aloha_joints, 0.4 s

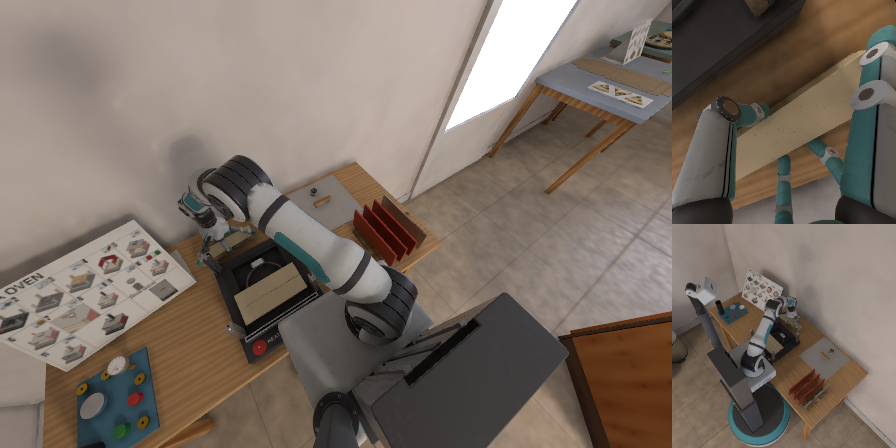R joints -27 58 75 0 47 20, 634 295 30, 0 0 -100, 99 11 0, 65, tips 0 -40 146, 113 -37 129, 24 32 147, -24 33 147, -112 -37 130. Torso joints 710. Base. Camera 4 151 844, 47 -30 -83, -53 -85 0
[-0.473, 1.016, 1.305, 0.006, 0.819, 0.355, 0.41, 0.000, -0.040, 0.146, 0.113, -0.037, 0.129, 0.024, 0.032, 0.147, -0.024, 0.033, 0.147, -0.112, -0.037, 0.130, 0.710, 0.000, 0.000, 0.000]

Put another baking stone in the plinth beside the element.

[-0.473, 1.016, 1.308, 0.006, 0.815, 0.355, 0.27, 0.000, -0.012, 0.135, 0.109, -0.035, 0.133, 0.008, 0.011, 0.137, -0.009, 0.012, 0.137, -0.108, -0.036, 0.133, 0.710, 0.000, 0.000, 0.000]
